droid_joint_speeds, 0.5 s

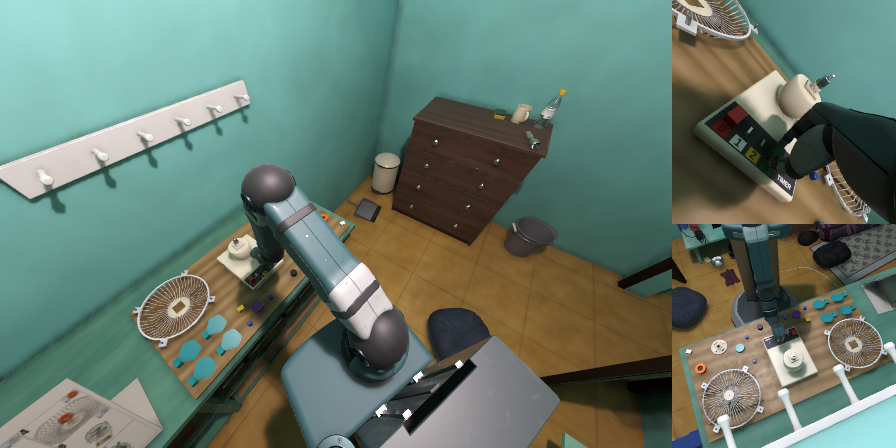R joints -13 51 116 -26 -10, 565 124 840, 5 -10 -99, 93 36 2, 9, tips 15 30 124, 15 63 126, 6 45 62. Torso joints 718. Base. Camera 4 132 1666, 54 -35 -77, -54 -84 0

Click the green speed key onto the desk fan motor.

[0.01, 0.10, -0.05, -0.04, 0.10, 1.00, 0.004, 0.020, -0.016, 0.006, -0.018, -0.016, 0.000, 0.000, 0.000, -0.001, 0.000, 0.000, 0.000]
